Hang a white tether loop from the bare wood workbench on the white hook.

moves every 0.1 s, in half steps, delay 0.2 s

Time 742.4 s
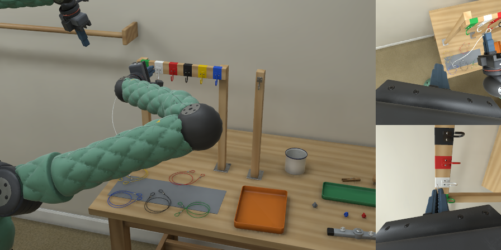C527 R467663688531503595522597490003e505640524 L406641688525593526572500431000e266606678

R453416503 L405480518503516497500e413530510
R436426508 L406482517502514496500e415536509
R417446514 L413484516502512496500e423534506
R407470518 L427486513503510497500e440530504
R405492518 L447488508501508499500e460522504
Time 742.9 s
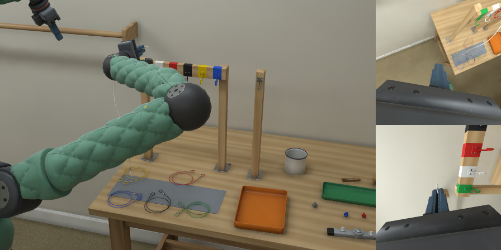C527 R457643688531503595522597490003e497625525 L382636693532592525562500421000e240612680

R405510518 L463492504501506499500e473520503
R412532517 L480496502e489512505
R427554513 L493498498500502500500
R456574506
R489588497
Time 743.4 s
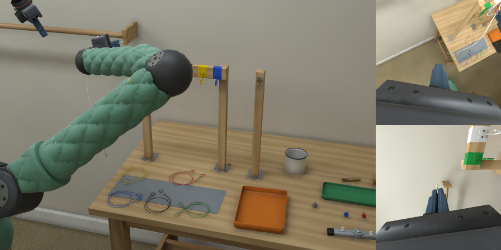C527 R434643693531503595522597490003e488611541 L369635696535590524556500417000e228617680

R520588489
R540582484
R562562478e549570482 L499496496
R577542474
R590520473
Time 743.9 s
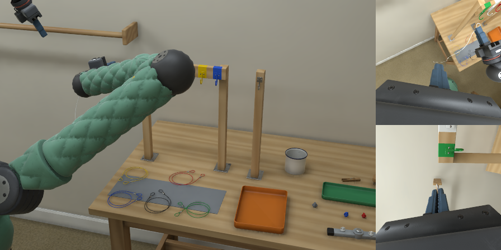C527 R432664693531503595522597490003e491617550 L369635696535591524556500417000e228617680

R593502476
R584492482
R575490490
R561490501
R548494507
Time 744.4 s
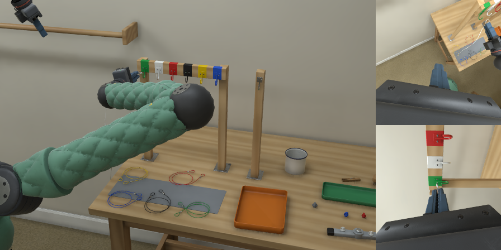C527 R454670688531503595522597490003e502633532 L370634696535591524556500417000e228617680

R535496511 L494498500
R524496511
R511496506
hold
hold
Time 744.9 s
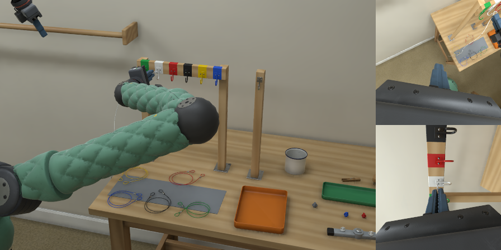C527 R467669689531503595522597490003e504638527 L369635696535591524556500417000e228617680

hold
hold
L497498500
hold
R494498500
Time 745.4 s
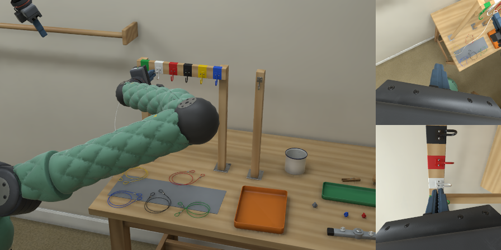C527 R467669690531503595522597490003e504638527 L369634696535591524556500417000e228617680

hold
hold
hold
R499496499 L496498498
R499498501
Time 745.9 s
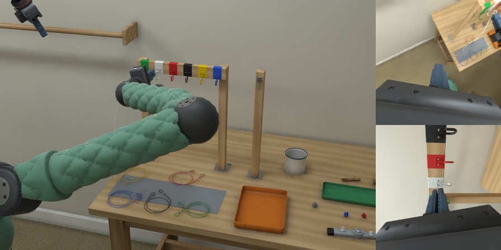C527 R467669690531503595522597490003e504638527 L369635696535591524556500417000e228617680

R498502504
R500506506
R500508503
R499508501
R496510498
R496512498501500499500
